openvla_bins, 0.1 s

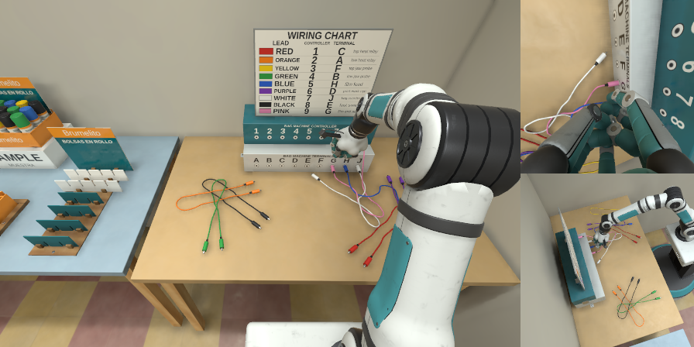R 289 -60 872, -6 46 89, 87 -41 28, 11, tips 0 24 106, 12 -5 147, 4 7 145, 4 -7 127, 23 10 81. Base. Head 0 45. Camera 1557, 0 -71 -71

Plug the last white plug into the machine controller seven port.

125 136 139 129 115 117 31 128 128 129 128 128 128 128 128 128 128 128 128 128 128 128 128 128 128 128 128
